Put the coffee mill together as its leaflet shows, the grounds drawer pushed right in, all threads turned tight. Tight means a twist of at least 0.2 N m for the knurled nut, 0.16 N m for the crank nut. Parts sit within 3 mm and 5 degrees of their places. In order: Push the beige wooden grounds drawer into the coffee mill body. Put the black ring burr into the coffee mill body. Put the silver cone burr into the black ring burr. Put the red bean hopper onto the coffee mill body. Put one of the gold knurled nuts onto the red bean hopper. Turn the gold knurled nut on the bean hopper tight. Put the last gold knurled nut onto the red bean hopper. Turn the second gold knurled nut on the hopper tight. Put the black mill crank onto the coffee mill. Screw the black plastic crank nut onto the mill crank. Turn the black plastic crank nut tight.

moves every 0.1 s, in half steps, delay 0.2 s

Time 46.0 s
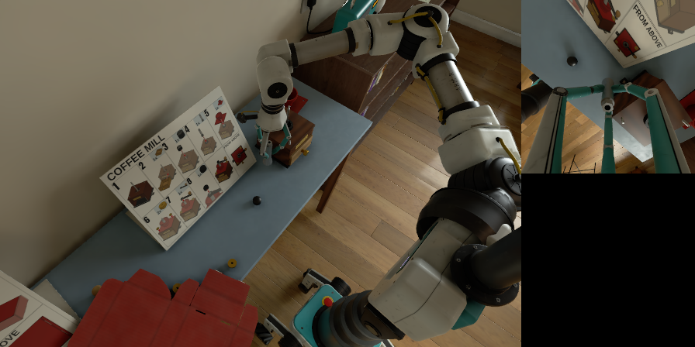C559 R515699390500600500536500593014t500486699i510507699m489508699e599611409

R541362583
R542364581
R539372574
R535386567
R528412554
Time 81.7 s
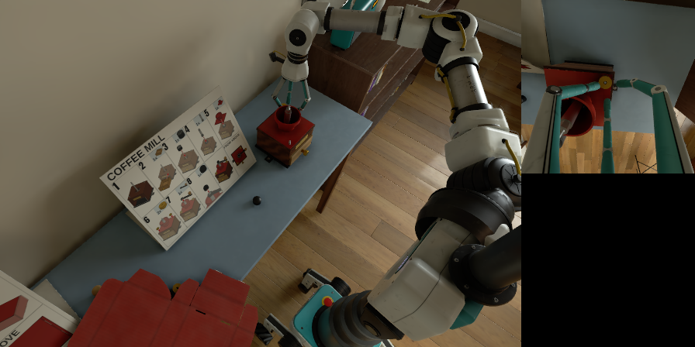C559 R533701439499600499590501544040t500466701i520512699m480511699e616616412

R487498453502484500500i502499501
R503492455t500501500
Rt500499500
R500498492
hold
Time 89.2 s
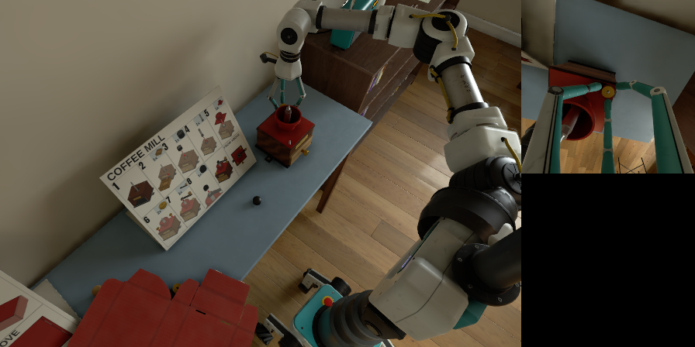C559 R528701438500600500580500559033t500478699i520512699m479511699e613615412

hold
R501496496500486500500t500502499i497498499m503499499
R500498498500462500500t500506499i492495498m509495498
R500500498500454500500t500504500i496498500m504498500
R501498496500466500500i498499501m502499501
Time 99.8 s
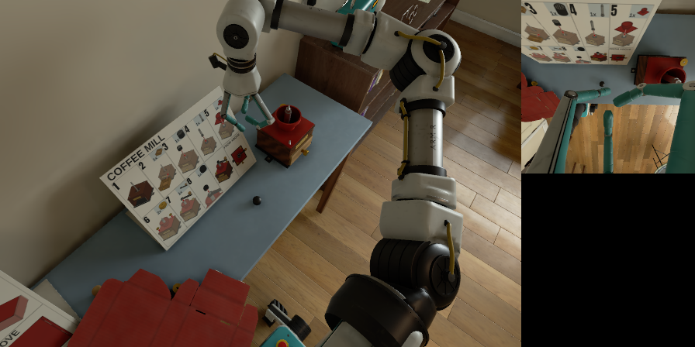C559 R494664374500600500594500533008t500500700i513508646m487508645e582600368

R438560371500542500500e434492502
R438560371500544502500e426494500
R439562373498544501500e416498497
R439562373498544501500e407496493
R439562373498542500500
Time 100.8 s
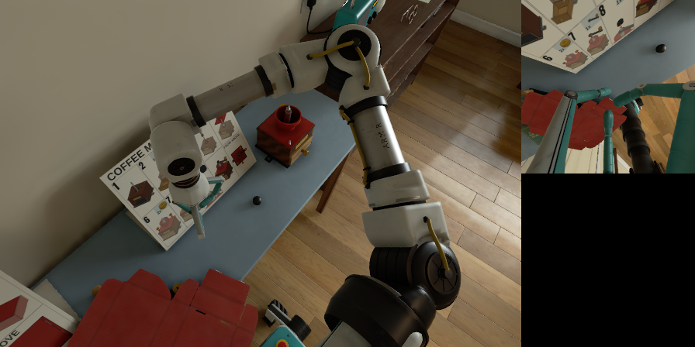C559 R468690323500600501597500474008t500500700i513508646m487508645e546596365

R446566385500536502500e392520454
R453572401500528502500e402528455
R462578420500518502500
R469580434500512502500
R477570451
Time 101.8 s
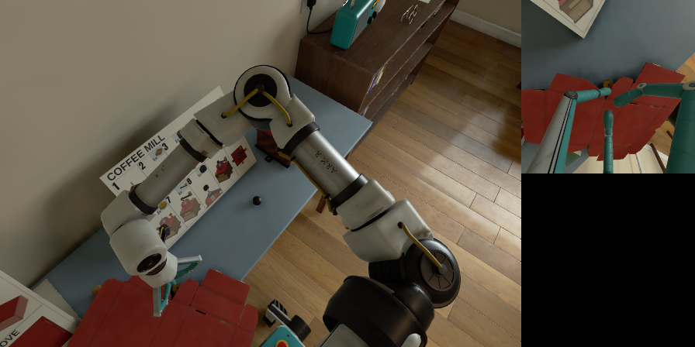C559 R452717291500600501584500446008t500500700i513508646m487508645e508606348

R500510498498500500500
R500522500
R500534500
R500538500
R501534496
R501528494
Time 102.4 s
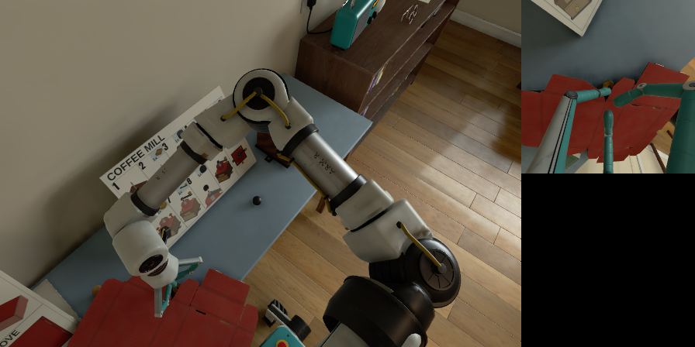C559 R452720291500600499584500446008t500500700i513508646m487508645e508609348

R501520494
R503516497
R501508513
R499506529
R499504543
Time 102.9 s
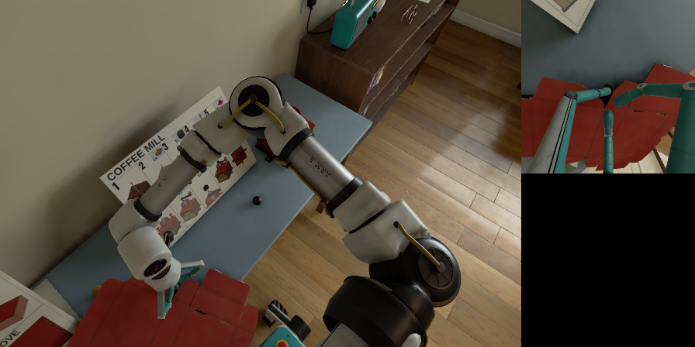C559 R452726291500600499584500446008t500501699i513508646m487508645e507612348

R498504549t500497502
R498502549t500495502
R496502548t500494503
R496502548t500493503
R497498545t500492503e523496516
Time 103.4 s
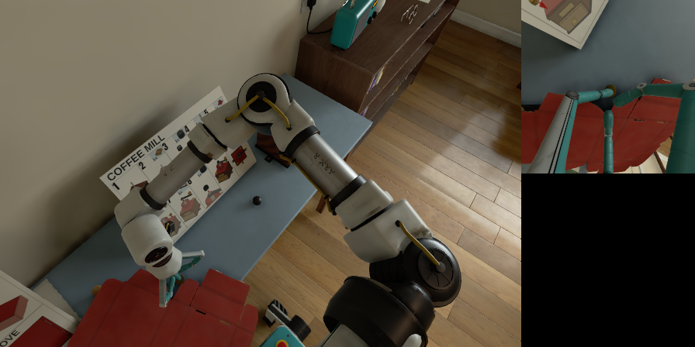C559 R452727298500600499584499446011t500504698i513508646m487508645e510613352

R498476532502496500500t500492503
R498450518502490500500t500492503
R497424503500472500500t500498501
R497416497500458500500t500503499
R497436495500464500500
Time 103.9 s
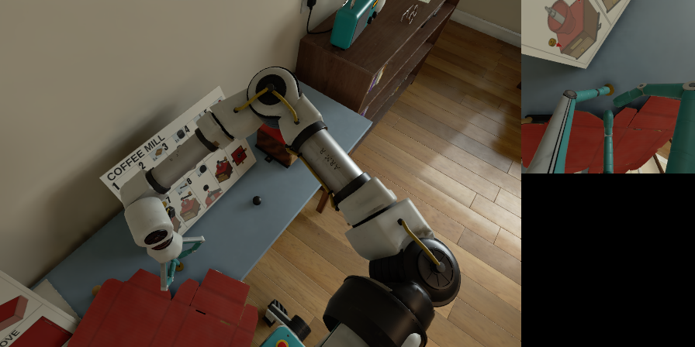C559 R451724306500600499585500448010t500496701i513508646m487508645e515611355

Rt500503499
hold
hold
hold
hold
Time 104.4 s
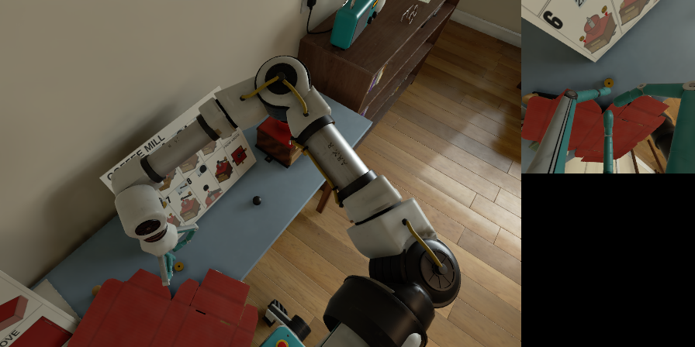C559 R451713306500600499594500466008t500499700i513508646m487508645e517606355

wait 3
R475484485502480500500
R448472470502462500500
R407472450504450501500
R380482437504448501500
R361490428506448501500
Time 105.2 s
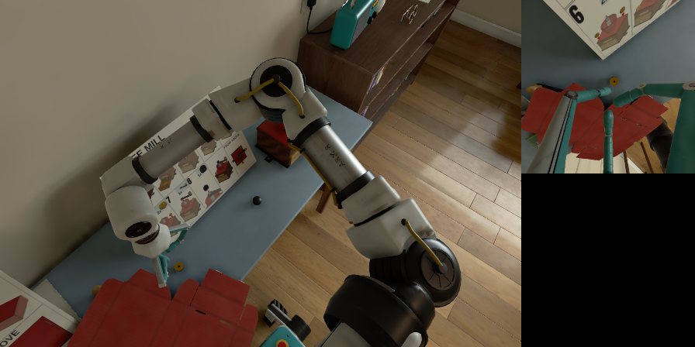C559 R446710304500600500598500478008t500500700i513508646m487508645e515606353

R354492424506448501500
R357492423505450503500
R360494425505450503500
R375498433503456503500
R394506444503462503500
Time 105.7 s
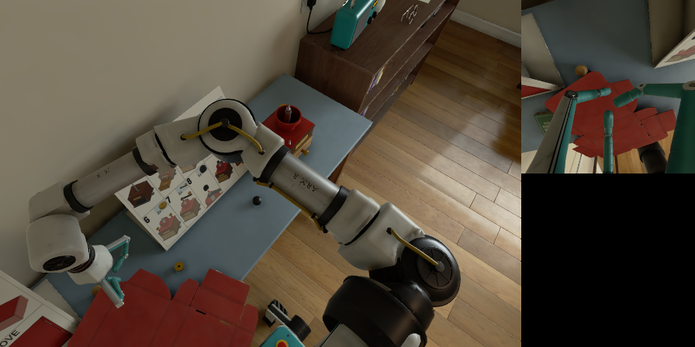C559 R416708289499600503599500516008t500500700i513508646m487508645e493613334

R427520461503474503500
R458532477503484503500
R482528491
hold
hold
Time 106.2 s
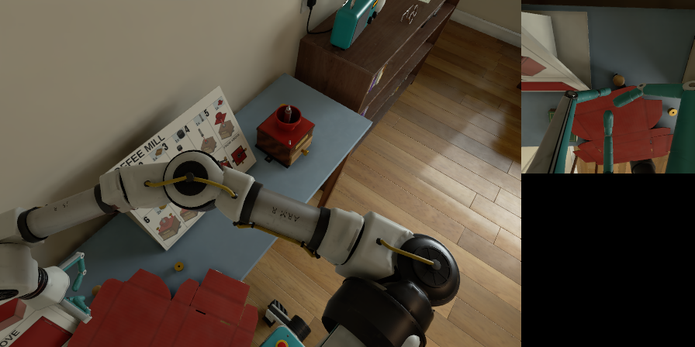C559 R398712280499600504593500538008t500500700i513508646m487508645e480622313

hold
hold
R502498499
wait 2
R504498501
hold
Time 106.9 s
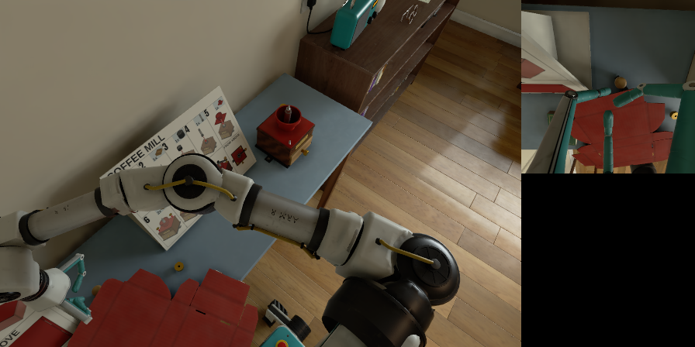C559 R398713280498600505592500538008t500500700i513508646m487508645e480623312

hold
hold
hold
R502506499495510505500
R504514499492520508500
R506522501487528511500e517506539
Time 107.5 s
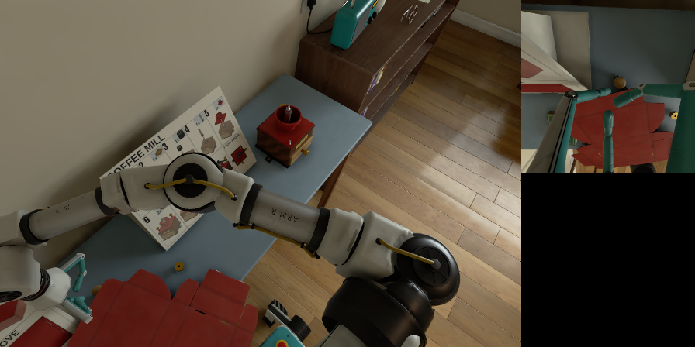C559 R398713280498600505592500538008t500500700i513508646m487508645e480623313

R508524502487528511500
R508528502485528509500
R510530501488524507500
R512536501490518506500
R514538501
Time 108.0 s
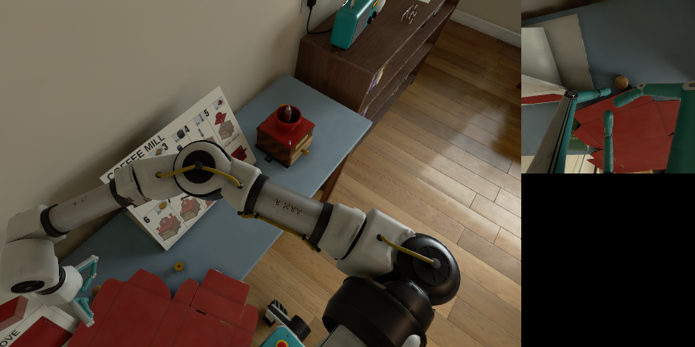C559 R398718280491600497598510519008t500500700i513508646m487508645e483624320

R514532510
R512524517
R507512529
R504504534
R501500537
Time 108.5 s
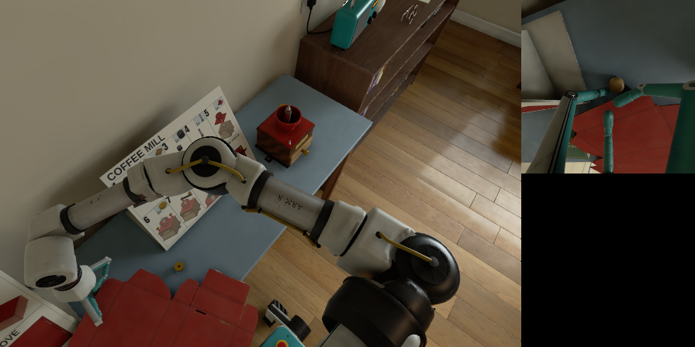C559 R401725282488599494598512513008t500500700i513508646m487508645e485628325

R501498537
R503498538
R505498536
R508498535
R511498532
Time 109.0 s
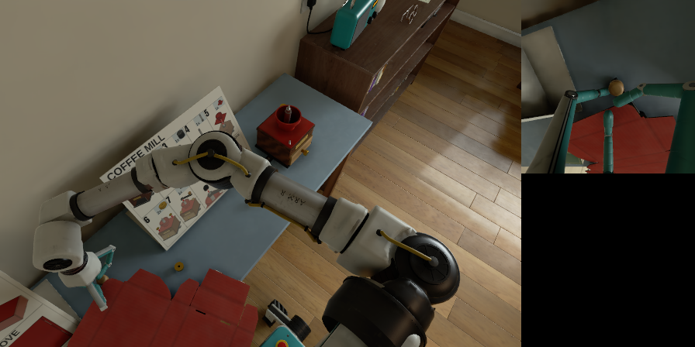C559 R401725291488599494598512513008t500500700i513508646m487508645e488628329

R509498523
hold
hold
hold
R494480492
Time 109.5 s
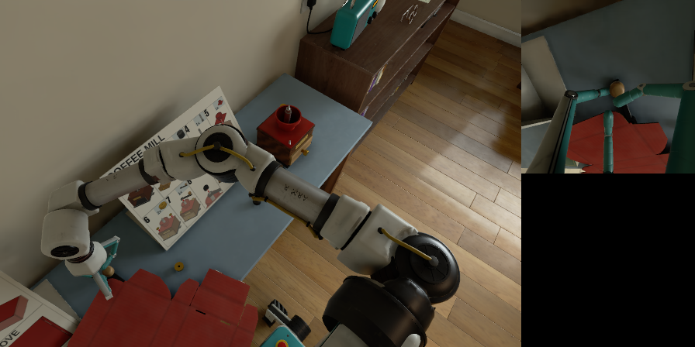C559 R402725296488599494598512513008t500500700i513508646m487508645e490628332

R489462487
R491432487
R502414492
R527406501501500496500
R554410507503500495500
R587418516504500491500
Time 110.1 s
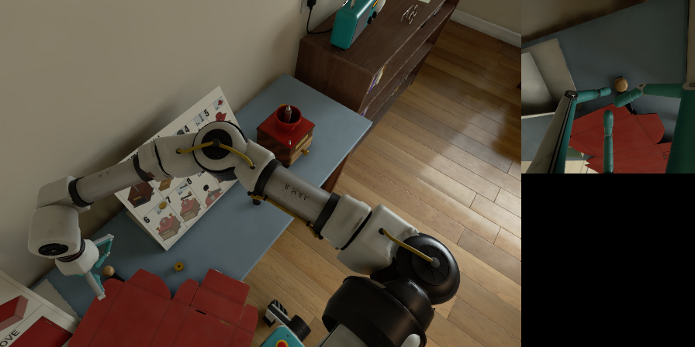C559 R401714294488599494598512513008t500500700i513508646m487508645e491621333

R610424522505500487500
R615434525506500485500
R608444523506500485500e556446541
R586456518505500489500e546456530
R563468512502500490500
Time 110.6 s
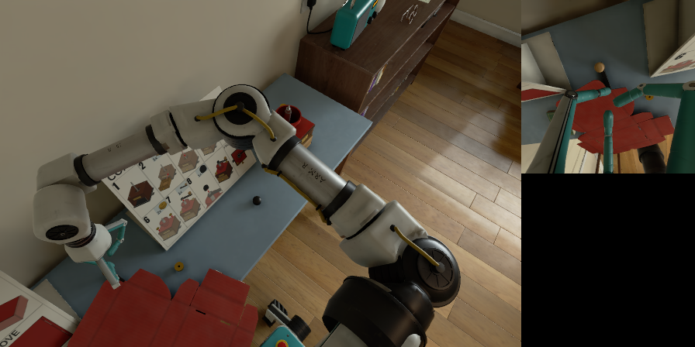C559 R419699298494600498599506513008t500500700i513508646m487508645e500609341

R536480505
R516490500
R505496497500500498500
hold
hold
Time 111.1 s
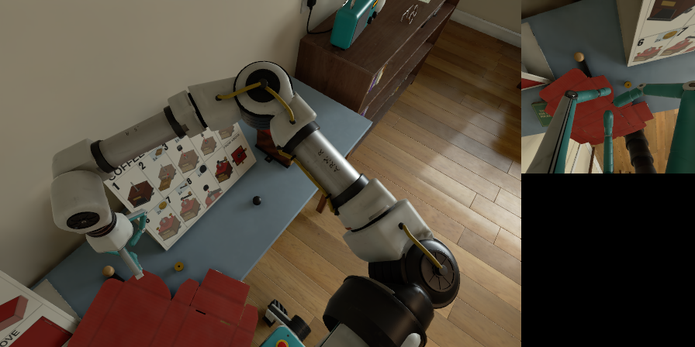C559 R432693302500600500599501513008t500500700i513508646m487508645e508602346

hold
hold
R499500496
R497500495
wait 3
Ri501500501m499500501
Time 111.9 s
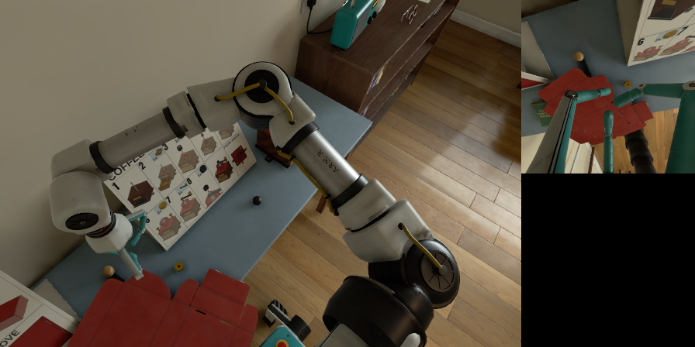C559 R432693301500600500599500513008t500500700i513508646m487508645e507603346

Rt500486504i506503515m494503515
Rt500455508i525514541m475514541
Rt500426504i552530550m448530550
Rt500425495i561535535m439535535
Rt500449491i542524513m458524513
Ri519511501m481511501
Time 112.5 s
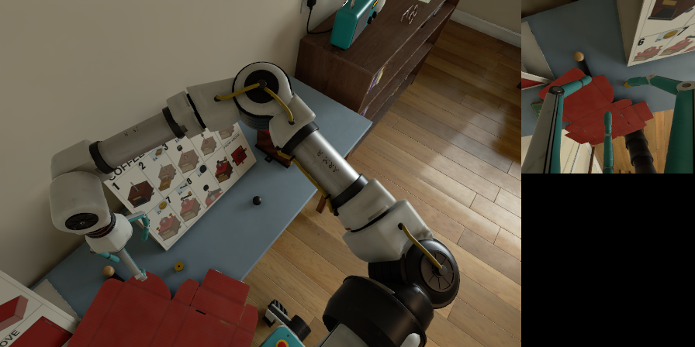C559 R432693301500600500599500513109t500439708i553531695m447530695e507603346

Rt500493498
hold
R502500499500504500500t500503500i497498500m503498500
R518508501500518498500t500509500i492495500m508495500
R540520506499538498500t500512500i490494500m511494500
R564532510497562495500t500512500i490494500m510494500
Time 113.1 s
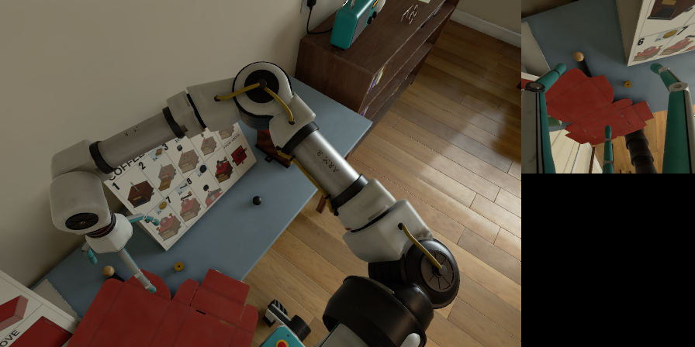C559 R432693301500600500599500512175t500406699i581547700m418547700e507603346

R579542516495578495500t500512500i490494500m510494500
R581550514496580493500t500512500i490494500m510494500
R571558512498570493500t500512500i490495500m510494500
R550574506498550493500t500512500i490495500m510494500e517526521
R530588503499530496500t500512500i490494500m510494500e501536513
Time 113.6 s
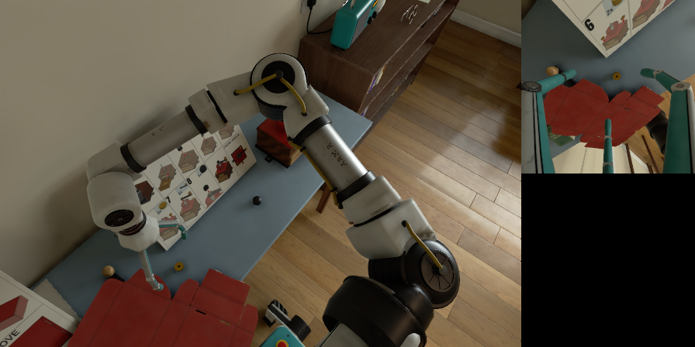C559 R446702304502600497594497466135t500426699i565537700m436537700e515603352

R513586499t500512500i490494500m510494500
R505572497t500512500i490494500m511494500
R501544496t500512500i490494500m511494500
Rt500512500i490494500m511494500
Rt500512500i490494500m511494500
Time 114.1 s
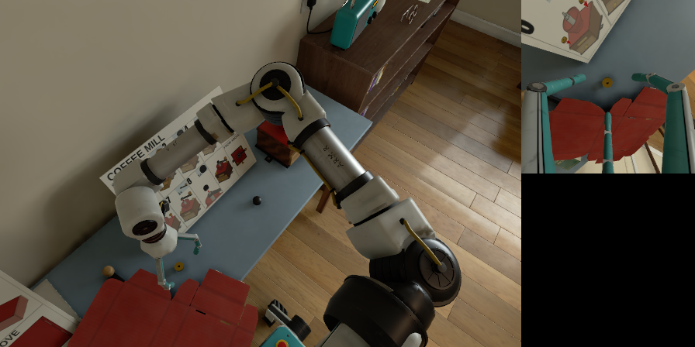C559 R451718305504600495586494449098t500446700i549528700m452527700e516609355

Rt500512500i490494500m511494500
Rt500512500i490494500m511494500
Rt500512500i489494500m511494500
Rt500512500i489494500m511494500
Rt500505500i490494500m505497500
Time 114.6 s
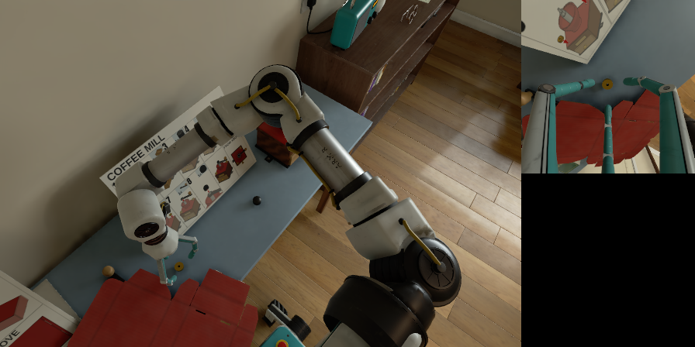C559 R451720305504600496586494450060t500465700i534519700m469518700e515611355

Rt500504500i495497500m505497500
Rm502499500
R500506498t500508498i493496498m509495498
R500522500t500501500i498499500m501500500
R500536500t500499500
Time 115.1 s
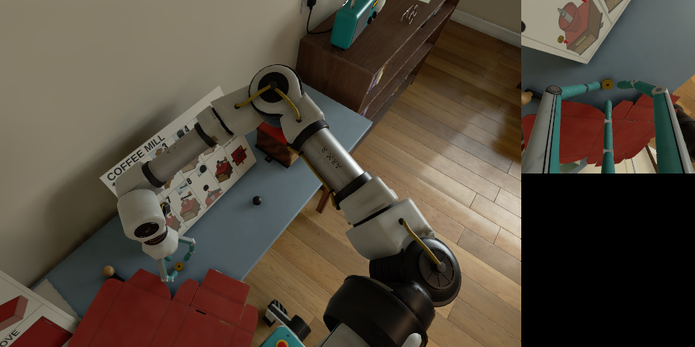C559 R451720305504600496586494450038t500475700i523513700m478513700e515611355

R500542498
R500538498
R501528496500498500500m499500500
R501518496t500504500i495497500m504497500
R500508498
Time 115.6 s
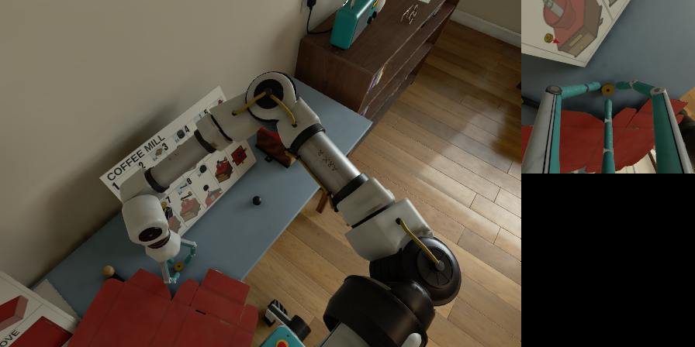C559 R451727305504600495586494450036t500475699i521512700m479513699e514615355

Rt500504500
R500500498t500504500i495497500m504498500
Rt500504500i495497500m504498500
R499500498502502500500t500504500m504498500
Rt500502500i496498499m504498499
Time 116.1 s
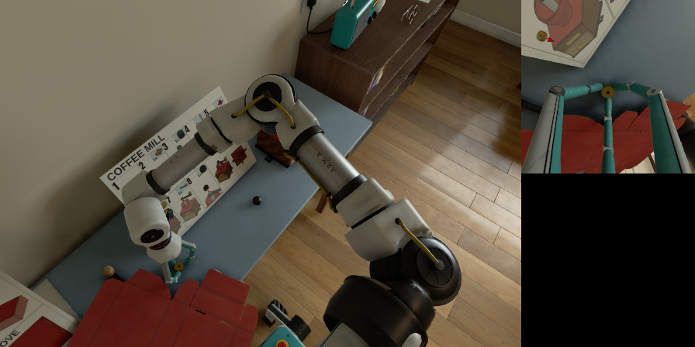C559 R451729305504600495587494450023t500481699i515508700m484509700e513617355

Rt500509497i486492494m513492495
Rt500517494i476486489m523487490
Rt500520492i473484487m526485488
R501498496i475484488
hold
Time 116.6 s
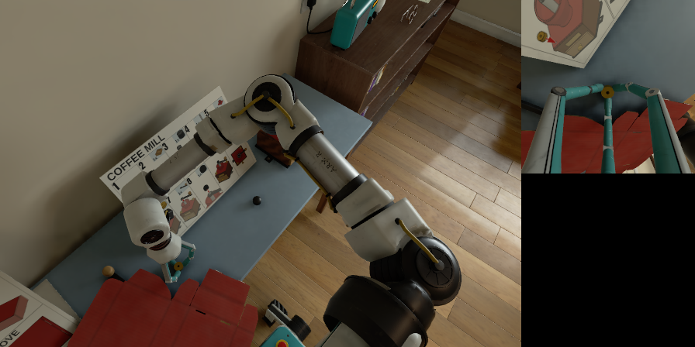C559 R451729306504600496586495450019t500483699i512508699m486508699e513617354

hold
Rt500518494
R504486501
R508462508
R526442527500498500500
R550436556500496500500
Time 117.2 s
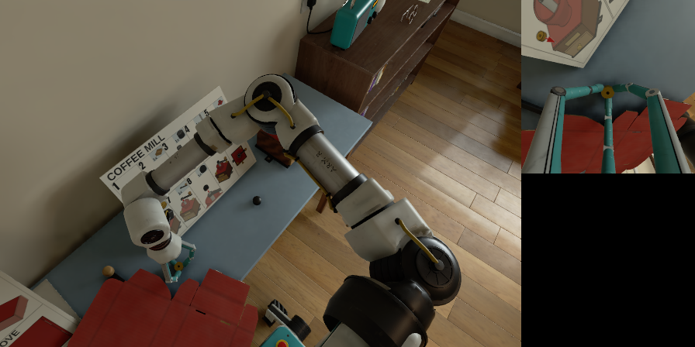C559 R452729306504600496586495450018t500484698i512508699m486509699e513616354

R575440585500494500500i477482489e610462555
R594444608500492500500e636466559
R606444620500490500500e651472555
R609444622500490500500e661478547
R611446623500490498500e660482534
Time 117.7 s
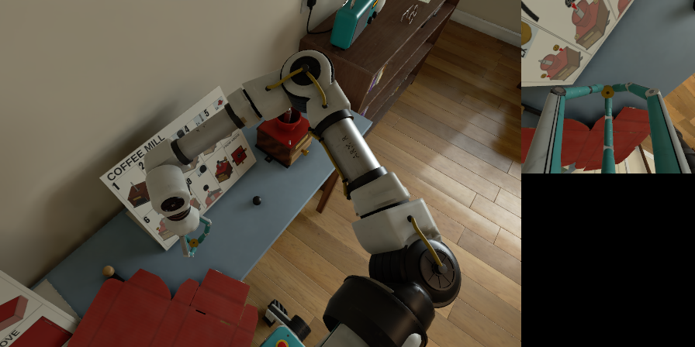C559 R465716321503600496588495453018t500484698i513508699m487509699e530609363

R609446622500490498500
R609446622502488499500
R609444622502488499500i476483488m523484489
R609444622502490499500e648506494
R609446622500490498500e637514487
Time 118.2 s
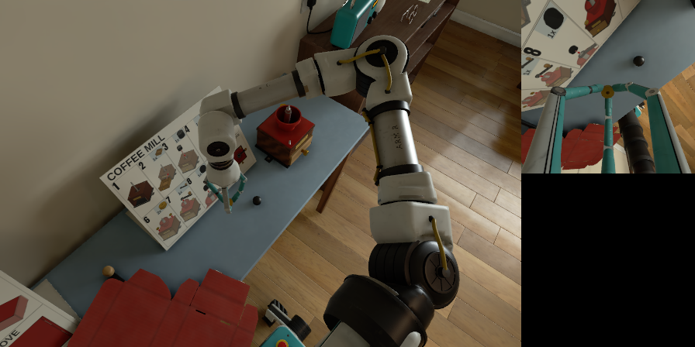C559 R488705349503600497592496460018t500484698i513508699m487509699e565605370

R607446622500490500500e628528483
R609446624502490499500e618540480
R607446624502490499500e607540477
R606446620502490499500e584526476
R598452609502492499500
